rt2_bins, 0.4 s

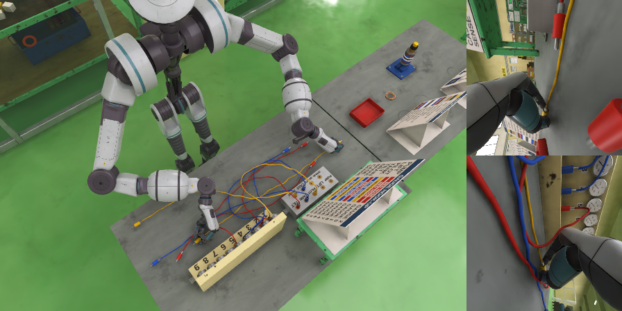R 587 -334 15, 10 -79 -60, 99 7 8, 3, tips 20 42 152, 24 77 154, 9 54 92. L 626 535 15, 9 79 -60, -100 5 -7, 7, tips 19 -39 153, 23 -79 155, 8 -54 93. Base. Camera 1021 -468 1580, -38 30 -88, 62 78 0

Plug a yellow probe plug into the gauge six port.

0 128 128 128 128 128 128 255 129 149 121 131 108 121 128 128 123 128 128 128 128 128 128 255 128 122 128 129 132 128 128 128 128 128 128 128
